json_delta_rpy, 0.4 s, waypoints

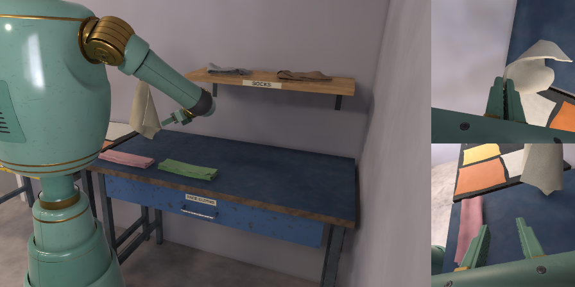R 507 -129 951, 7 87 -50, 100 -8 0, 39. L 636 76 1111, 59 -4 -80, -80 7 -60, 3. Base. Camera -701 -826 1390, 87 34 -36, 37 -93 2

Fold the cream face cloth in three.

{"right": {"rotation": {"roll": 0.1, "pitch": 0.0, "yaw": 0.1}}, "left": {"position": {"x": -23.3, "y": -3.8, "z": 3.0}, "rotation": {"roll": 0.3, "pitch": 8.5, "yaw": 1.2}, "grip": 0.04}, "base": {"forward": 0.0, "left": 0.1, "turn_left": 0.0}}
